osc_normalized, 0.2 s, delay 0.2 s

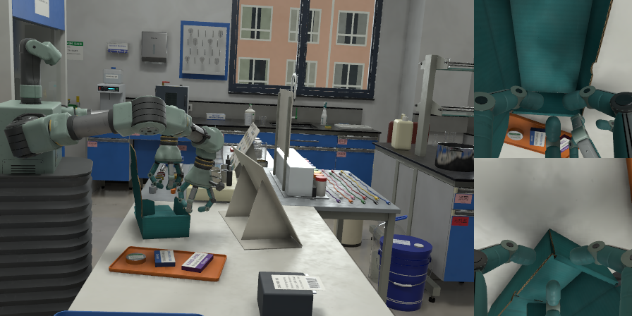R 532 -176 940, -21 4 -98, -97 -14 20, 43, tips 0 -30 132, 26 15 133, -26 15 132. L 462 -84 991, -3 -13 -99, 82 57 -10, 26, tips 0 21 133, 18 -10 133, -18 -10 132. Base. Camera 278 -1675 1389, 25 95 -17, 97 -25 5

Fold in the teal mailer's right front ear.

[-0.082, -0.057, 0.007, 0.096, 0.056, -0.191, 0.21, 0.000, -0.015, 0.017, 0.009, 0.005, 0.008, -0.010, 0.006, 0.008, 0.049, 0.086, -0.016, -0.054, 0.020, 0.168, 0.48, 0.000, 0.019, 0.000, 0.009, -0.007, 0.000, -0.010, -0.007, 0.000, 0.000, 0.000, 0.000]
